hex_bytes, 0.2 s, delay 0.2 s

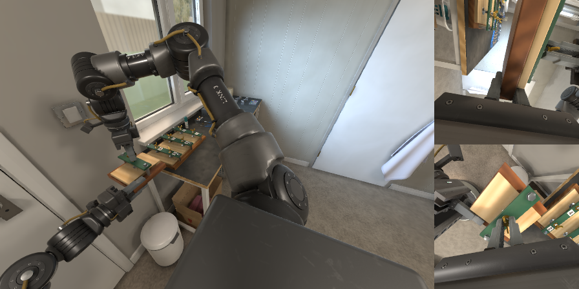R -310 344 408, 0 100 0, -48 0 88, 12. L -270 418 345, 47 0 88, 1 -100 0, 20. Camera 583, 0 58 81, 100 0 0

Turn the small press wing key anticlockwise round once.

8008027F57F5807357FFF800800800800800800FFA
